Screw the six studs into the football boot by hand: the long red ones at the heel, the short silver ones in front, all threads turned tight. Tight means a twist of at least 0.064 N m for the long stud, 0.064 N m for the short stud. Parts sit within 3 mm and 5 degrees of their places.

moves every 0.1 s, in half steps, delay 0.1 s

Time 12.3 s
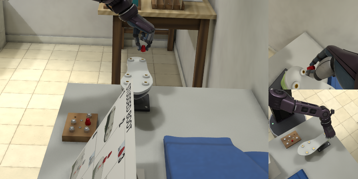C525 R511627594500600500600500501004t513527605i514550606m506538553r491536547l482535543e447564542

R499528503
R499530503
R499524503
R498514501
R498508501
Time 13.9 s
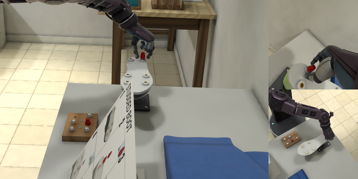C525 R511634594500600500600500501015t513520605i513558605m506537555r491535549l481534545e448568543

R496498501m499500504r500500502l501498503
Rm500500502
Rm500500502r500500502l501499502
Rr500500502
Rm500501501
Rr500500502l500501501
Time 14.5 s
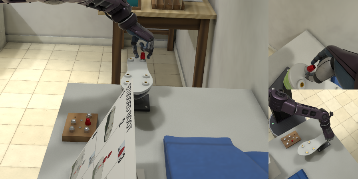C525 R511634594500600500600500501014t513521605i513558606m506536562r491534554l482532549e448568543

Rt500506500i500494500
hold
Ri500494500
Rt500505500i501493500
Rt500505500i501494500
Rt500503499i501496499
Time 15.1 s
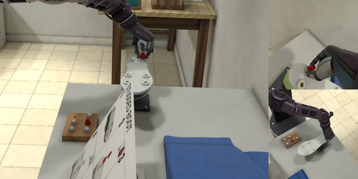C525 R511634594500600500600500501005t513526605i513552606m506537563r491534555l482533550e448568543

Rt500507497i501492496m500500499r500500499l500500499
Rt501512495i502487494m500500497r500500497l500500498
Rt501514495i502485494l501500498
Ri502486496m500500497l501501498
Rm500500497r500500498l501501498
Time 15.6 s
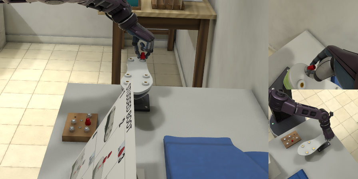C525 R511634594500600500600500501004t513527604i513550605m506537560r491534553l482533548e448568543

Rr500500498
Ri502486495m500500497r500500498l500500498
hold
Rm500500497r500500498l500500498
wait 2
Rm500500498r500501498l500501498
hold
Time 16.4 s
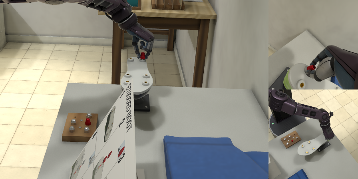C525 R511634594500600500600500501004t513527604i513550606m506537554r492535548l482534543e448568543

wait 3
Rm500501500r500501499
hold
hold
Rt500507498i501493498m500499501r500499501l500500501
Rt500496500i500504500m500499502r500499502
Rt499495500i501505500r500499503l500499502
Rt495497500i505503500m500500502
Rt491501500i509499500m500500502r500500502l501499502
Rt489504500i510496500m500500502
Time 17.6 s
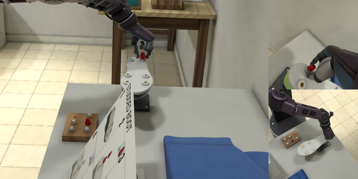C525 R511634594500600500600500501010t512523604i514554606m506537555r492535550l482534544e448568543

Rt493506500i507494500r500500501
Rt500508500i501492499m500500501r500500501l500500501
Rt507512499i495488497m500500501
Rt511514497i493485495r500500501
Rt512509498i495490496m500500501
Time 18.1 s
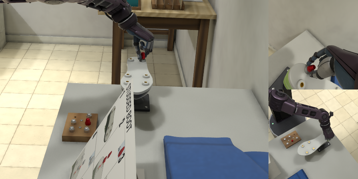C525 R511634594500600500600500501000t503530605i523546605m506537557r492535551l482534546e448568543

hold
Rt512510497
Ri496489495
Rt511513496r500500501
Rt510513495
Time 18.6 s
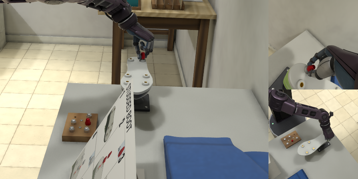C525 R511634594500600500600500501001t507529605i520548606m506537558r492535552l482534546e448568543

Rt509515494i498486494l500500501
Rm500500501
hold
Rt502499500i497501500
Rt502496500i497504500
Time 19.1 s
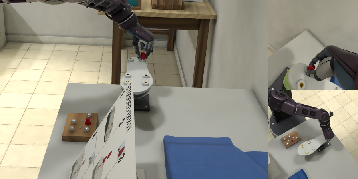C525 R511634594500600500600500501003t512527605i515550606m506537559r492535553l482534547e448568543

Rt502495500i498505500
Rt498497499i502503499
Rt492500500i507500500
Rt488504500i510497500
Rt489505500i510495500
